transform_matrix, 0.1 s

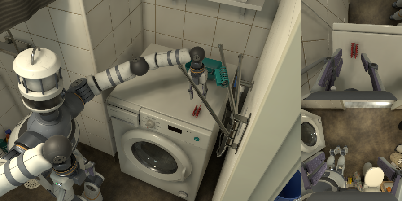R 345 -220 277, 0 0 -100, 0 -100 0, 120. L 524 464 126, 16 -10 -98, -99 -8 -15, 49. Camera 713 -452 1071, -30 62 -73, 91 42 -1
right matrix: 1.000 0.000 0.002 0.345 0.000 -1.000 0.000 -0.220 0.002 0.000 -1.000 0.277; gripper: 0.120
left matrix: 0.061 -0.985 0.161 0.524 -0.992 -0.078 -0.101 0.464 0.112 -0.153 -0.982 0.126; gripper: 0.049

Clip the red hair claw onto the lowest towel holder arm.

right matrix: 1.000 0.000 0.000 0.345 0.000 -1.000 0.000 -0.220 0.000 0.000 -1.000 0.277
left matrix: 0.061 -0.991 0.123 0.524 -0.993 -0.073 -0.096 0.473 0.104 -0.116 -0.988 0.099
